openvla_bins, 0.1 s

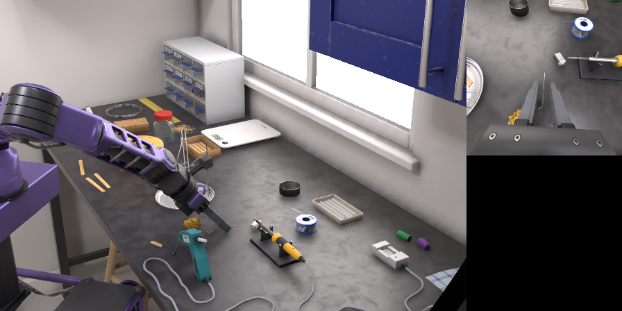R -25 166 1570, 59 59 56, 44 35 -83, 22. Camera 792, -2 -92 -40

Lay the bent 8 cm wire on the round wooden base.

128 126 127 128 129 128 41
